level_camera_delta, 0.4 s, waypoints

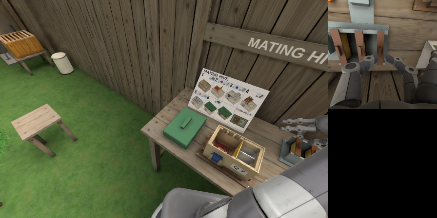R 736 615 359, -8 100 5, -79 -9 61, 17, tips 0 -22 176, 30 125 157, 0 19 178, -30 125 157. Base. Head 9 47. Camera 1566, 0 73 68, 100 0 0

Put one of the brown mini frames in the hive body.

R504543499500500499501t500500500i500500500m500501500r500500500 E500499
